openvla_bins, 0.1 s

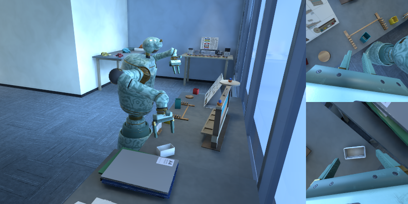R 66 184 1215, 10 99 13, -84 15 -52, 110. L 234 -289 2032, 18 98 -8, -90 13 -42, 32. Base. Camera 744, 2 -94 -35

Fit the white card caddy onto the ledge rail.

129 134 134 127 134 128 254 128 128 128 128 128 128 74 128 128 128
